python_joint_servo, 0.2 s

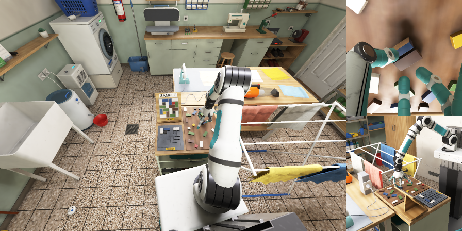R joints 25 48 96 0 36 -48, 567 -233 61, 0 0 -100, 92 39 0, 34, tips 0 -25 147, 113 -37 129, 15 20 147, -15 20 146, -112 -37 129. Torso joints 805. Base. Camera 17 168 885, 61 -15 -78, -24 -97 0
arm.servo_j([0.433, 0.836, 1.682, 0.004, 0.620, -0.841])
arm.gripper.move(0.034)
arm.move_thumb(0.000, -0.025, 0.147)
arm.move_index(0.113, -0.037, 0.129)
arm.move_middle(0.015, 0.020, 0.147)
arm.move_ring(-0.015, 0.020, 0.146)
arm.move_little(-0.112, -0.037, 0.129)
torso.move(0.805)
base.move(0.000, 0.000, 0.000)

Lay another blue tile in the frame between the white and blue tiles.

arm.servo_j([0.445, 0.866, 1.687, 0.004, 0.586, -0.853])
arm.move_thumb(0.000, -0.026, 0.147)
arm.move_ring(-0.015, 0.020, 0.147)
arm.move_little(-0.112, -0.037, 0.130)
